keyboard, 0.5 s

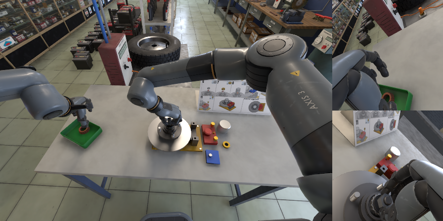R 16 492 364, -1 100 -1, 99 2 13, 14, tips 13 31 122, 25 64 124, 6 60 123, -13 41 59. L -319 442 351, 0 100 1, 29 1 -96, 29, tips 18 -16 108, 27 -78 109, 6 -44 75, -13 -40 66. Head -2 49. Camera 1480, 0 75 66, 100 0 0

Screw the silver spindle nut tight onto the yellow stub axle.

R> d1 r1 k1 e57 x14 thumb 2 1 -1 ring 0 1 -1
